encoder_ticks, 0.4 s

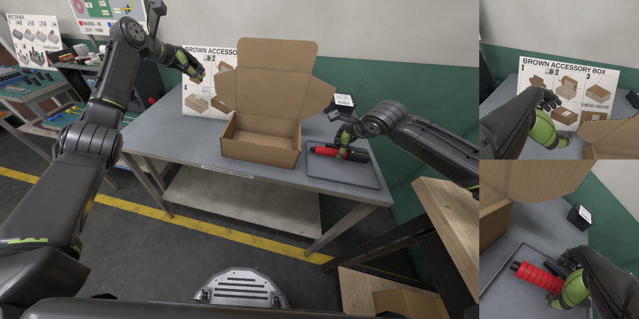R joints 75 61 -70 101 53 -76 57, 554 -343 37, 0 0 -100, 95 -30 0, 68, tips 15 5 124, 21 89 125, 4 88 125, -12 89 121, -28 89 109. L joints 82 22 -30 49 64 -72 34, 719 177 231, 10 -70 -71, -99 -14 0, 60, tips 15 -9 124, 21 -84 126, 4 -84 125, -12 -85 122, -27 -87 109. Torso joints 280. Base. Camera 102 3 447, 67 3 -74, 5 -100 0
2896,2743,1247,3192,2650,1180,2700,68,15,5,124,21,89,125,4,88,125,-12,89,121,-28,89,109,2983,2295,1710,2601,2771,1225,2437,60,15,-9,124,21,-84,126,4,-84,125,-12,-85,122,-27,-87,109,280,0,0,2048

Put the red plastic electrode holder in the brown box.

2877,2742,1237,3190,2634,1203,2712,68,15,6,124,21,88,125,4,88,125,-13,90,121,-28,91,109,2984,2294,1710,2598,2771,1226,2435,60,15,-10,124,21,-84,126,4,-85,125,-12,-85,122,-27,-87,109,279,0,0,2048
